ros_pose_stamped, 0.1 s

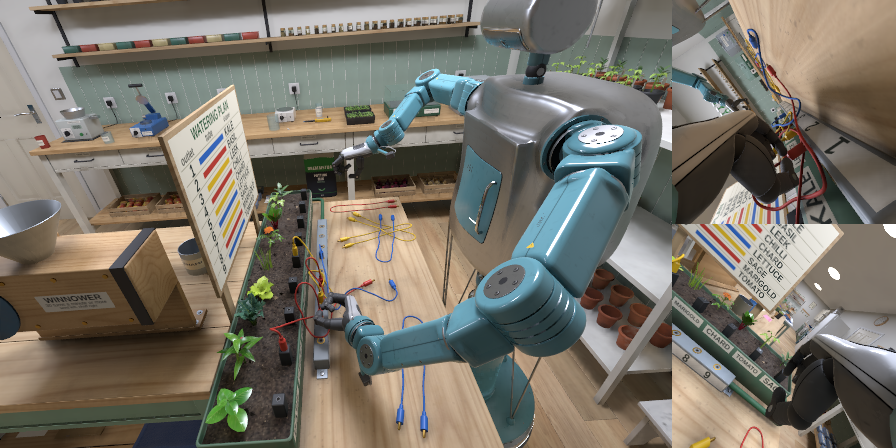R 444 -332 175, 36 0 -93, 93 0 36, 12, tips 17 28 106, 18 66 108, 6 44 74. L 543 180 73, 89 -41 -21, 42 91 1, 0, tips 18 -35 106, 19 -57 108, 6 -44 74. Base. Camera 479 717 652, 1 -84 -54, -100 3 -7
right_pose: {position: {x: 0.4443, y: -0.3316, z: 0.1753}, orientation: {x: 0.695, y: 0.696, z: 0.129, w: 0.131}}
right_gripper: {position: 0.0121}
right_thumb: {thumb_x: 0.0174, thumb_y: 0.0276, thumb_z: 0.1065}
right_index: {index_x: 0.0177, index_y: 0.0658, index_z: 0.1080}
right_middle: {middle_x: 0.0062, middle_y: 0.0436, middle_z: 0.0742}
left_pose: {position: {x: 0.5433, y: 0.1802, z: 0.0731}, orientation: {x: 0.170, y: 0.759, z: -0.134, w: 0.614}}
left_gripper: {position: 0.0000}
left_thumb: {thumb_x: 0.0178, thumb_y: -0.0353, thumb_z: 0.1064}
left_index: {index_x: 0.0186, index_y: -0.0566, index_z: 0.1084}
left_middle: {middle_x: 0.0064, middle_y: -0.0438, middle_z: 0.0740}
base: {forward: 0.0000, left: 0.0000, turn_left: 0.000}

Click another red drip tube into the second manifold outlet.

right_pose: {position: {x: 0.4444, y: -0.3316, z: 0.1753}, orientation: {x: 0.695, y: 0.696, z: 0.129, w: 0.131}}
right_gripper: {position: 0.0124}
right_thumb: {thumb_x: 0.0170, thumb_y: 0.0268, thumb_z: 0.1070}
right_index: {index_x: 0.0176, index_y: 0.0660, index_z: 0.1081}
right_middle: {middle_x: 0.0062, middle_y: 0.0436, middle_z: 0.0743}
left_pose: {position: {x: 0.5443, y: 0.1812, z: 0.0731}, orientation: {x: 0.170, y: 0.759, z: -0.134, w: 0.614}}
left_thumb: {thumb_x: 0.0178, thumb_y: -0.0383, thumb_z: 0.1064}
left_index: {index_x: 0.0183, index_y: -0.0576, index_z: 0.1071}
left_middle: {middle_x: 0.0063, middle_y: -0.0439, middle_z: 0.0739}
base: {forward: 0.0001, left: 0.0000, turn_left: 0.000}
